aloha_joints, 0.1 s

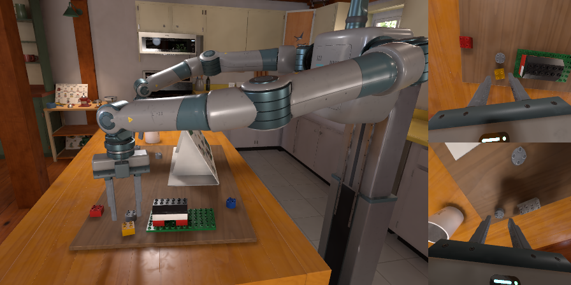R joints 88 29 -119 44 -81 60 56, 830 -433 1037, 19 -15 -97, 63 77 0, 49. L joints 78 15 -85 41 80 -82 -55, 804 202 1032, 0 1 -100, -99 -15 0, 50. Torso joints 916. Base. Camera 702 809 1430, -20 -93 -32, -98 20 3
[1.358, 0.260, -1.478, 0.713, 1.401, -1.436, -0.967, 0.39, 1.543, 0.508, -2.084, 0.765, -1.407, 1.046, 0.971, 0.39, 0.916, 0.000, 0.000, 0.000]

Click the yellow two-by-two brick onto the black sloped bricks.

[1.330, 0.241, -1.476, 0.664, 1.390, -1.406, -0.995, 0.39, 1.544, 0.509, -2.084, 0.767, -1.408, 1.045, 0.971, 0.39, 0.916, 0.000, 0.000, 0.000]
